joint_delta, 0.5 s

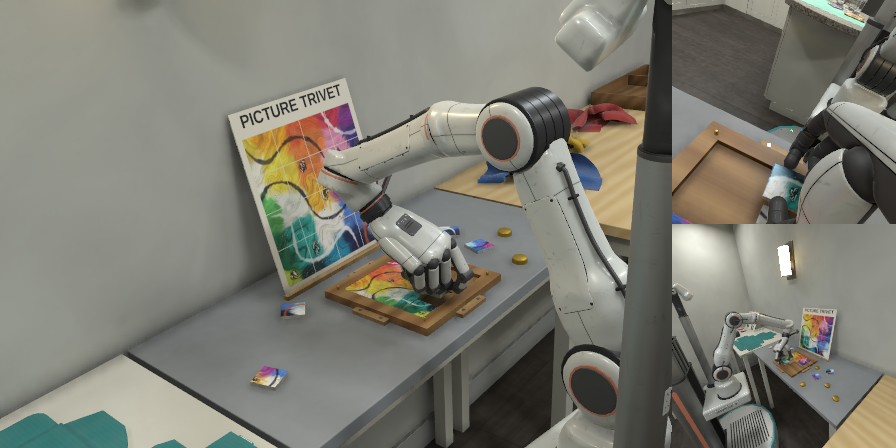R joints -2 21 95 -61 124 136, 494 -90 850, 5 -26 -96, -98 -18 0, 24, tips 24 35 155, 24 97 157, 9 64 89, -15 61 80, -31 60 72. Torso joints 334. Base. Camera -380 777 1528, 74 -54 -40, -62 -78 -8

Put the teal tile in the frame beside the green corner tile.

R500502505513494511485t501508497i501493497m500500499r500500499l501500500 B500500500
